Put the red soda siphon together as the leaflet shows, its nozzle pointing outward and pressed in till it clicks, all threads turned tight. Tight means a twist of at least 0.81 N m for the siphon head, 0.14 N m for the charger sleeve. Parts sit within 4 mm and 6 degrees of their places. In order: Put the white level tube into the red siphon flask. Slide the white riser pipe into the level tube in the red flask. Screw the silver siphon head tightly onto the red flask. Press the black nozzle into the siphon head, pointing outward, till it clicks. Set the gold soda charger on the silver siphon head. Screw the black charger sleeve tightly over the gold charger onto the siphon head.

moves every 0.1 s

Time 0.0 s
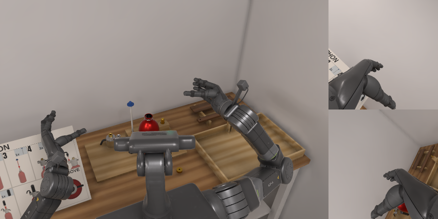C538 R525643466407497537536518592096t515488623i521606624m504606625r487607622l472604602e602706429 L421661437538495592589530465096t515512623i521394624m504394625r487393622l472396602e385731353

R499499499 L499499499
R499496499 L499496499e509505504
R500490498e498493500 L500489499e525511509
R500481498e496486500 L500482499e537510511
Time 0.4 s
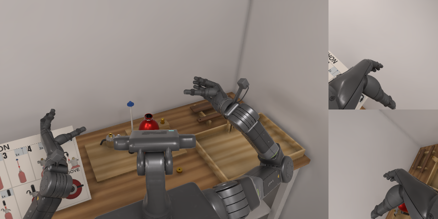C538 R525641465407497537536518592096t515488623i521606624m504606625r487607622l472604602e602705429 L421659437538495592589530465096t515512623i521394624m504394625r487393622l472396602e389732355

R500474499e496479500 L500475498e541503512
R499470499e497473501 L500471499e539495514
R499471499e497474501 L499471500e535489513
R499474500e497477500 L498474500e530487508
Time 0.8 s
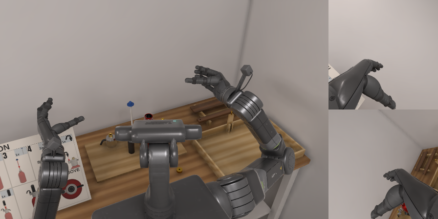C538 R526629465407496537536518592096t515488623i521606624m504606625r487607622l472604602e601694430 L422646437538495592588531465096t515512623i521394624m504394625r487393622l472396602e404730361

R498476501e496480500 L498477500e527487505
R498478501e496481500 L498478500e526486505
R498478500e495481501 L498478500e528486506
R498481500e494486500 L499482500e530488503
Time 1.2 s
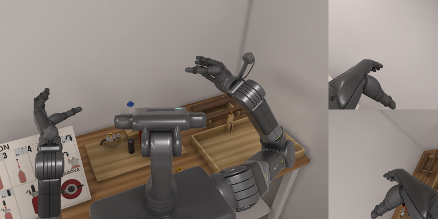C538 R525620466407497537536518592096t515488623i521606624m504606625r487607622l472604602e599686430 L421637437538495592589531465096t515512623i521394624m504394625r487393622l472396602e415724363

R498488500e493493500 L499489500e531492500
Re495499500 Le524498501
hold
hold
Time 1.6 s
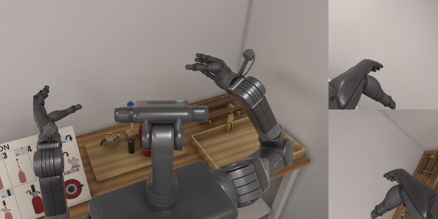C538 R525618466407497537536518592096t515488623i521606624m504606625r487607622l472604602e597685430 L421636437538495592589530465096t515512623i521394624m504394625r487393622l472396602e424723364

hold
hold
hold
B502495500
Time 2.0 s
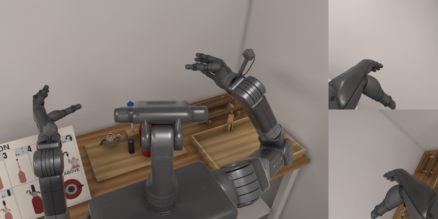C538 R525618466407497537536518592096t515488623i521606624m504606625r487607622l472604602e597684430 L421636437538495592589530465096t515512623i521394624m504394625r487393622l472396602e424723364

B507484501
B513471501
B518460502
B522453502
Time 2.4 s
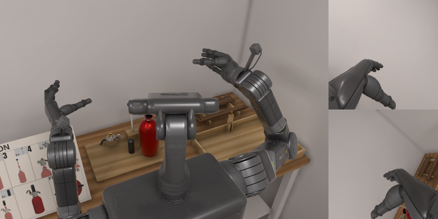C538 R534618476407497537536518592096t515488623i521606624m504606625r487607622l472604602e605685439 L430636447538495593589530466096t515512623i521394624m504394625r487393622l472396602e432723373

B525447502
B525445502
B524446502
B523450502
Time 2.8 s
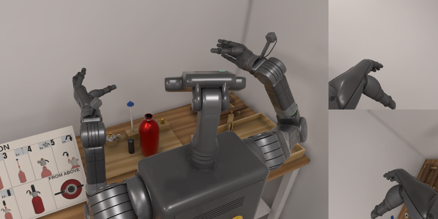C538 R550618496407497536535518592096t515488623i521606624m504606625r487607622l472604602e620684458 L447636467537495593589531466096t515512623i521394624m504394625r487393622l472396602e448723391

B520456502
B516465501
B510477501
B505490500
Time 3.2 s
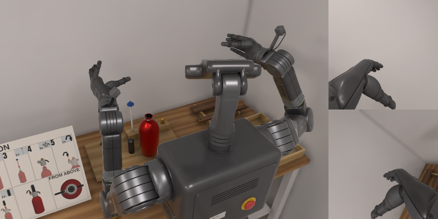C538 R559619508407497536535518592096t515488623i521606624m504606625r487607622l472604602e631684472 L456636478537496593589531466096t515512623i521394624m504394625r487393622l472396602e458723403

hold
hold
hold
hold
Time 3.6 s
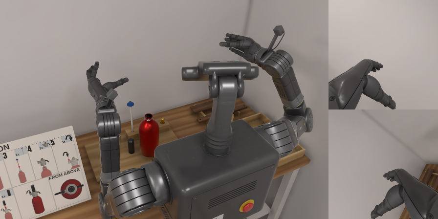C538 R557618506407497536535517592096t515488623i521606624m504606625r487607622l472604602e631684472 L454636476537495593589530466096t515512623i521394624m504394625r487393622l472396602e458723404

hold
hold
hold
hold
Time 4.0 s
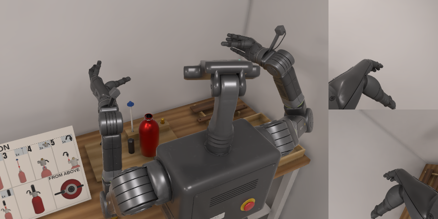C538 R559618507407497536535518592096t515488623i521606624m504606625r487607622l472604602e631684472 L455636477537495593589531466096t515512623i521394624m504394625r487393622l472396602e459723404

hold
hold
hold
Ri498500500m500487500r500495501
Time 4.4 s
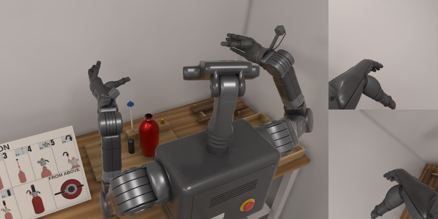C538 R559618507407497536535518592096t515488623i521606624m504606625r487607622l472604602e631684472 L455636477537495593589531466096t515512623i521394624m504394625r487393622l472396602e459723404

Ri496500500m500461491r500472499l501485506
Ri495500500m501444468r501440477l505454502
Rm502455454r502443452l507438477
Ri498500500m502479461r505469448l506455454
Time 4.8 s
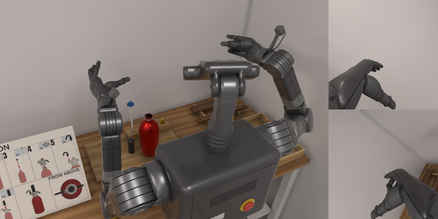C538 R558618507407497536535518592072t515488623i516604624m505545586r490541586l477545592e631684472 L455636477537495593589530466096t515512623i521394624m504394625r487393622l472396602e459723404

Rr502494470l504484459
Rr500500493
Rr500500498l501500497
Rr500500498l501500498 Li500499500
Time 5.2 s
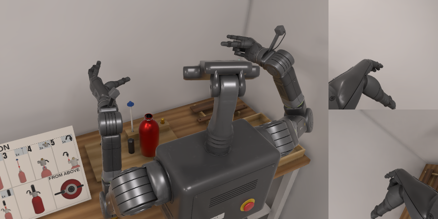C538 R559618507407497536535518592072t515488623i515606624m506543575r490540568l479538562e631684472 L455636477537495593589531466096t515512623i521394624m504394625r487393622l472396602e459723404

Lt500505498i500493497m500497498r500499500
Lt500513493i500485492m500489494r500493496l500497498
Rl500500499 Lt500519488i500480487m500483489r500487492l499491494
Lt500518487i500482486m500484488r500485489l498483486
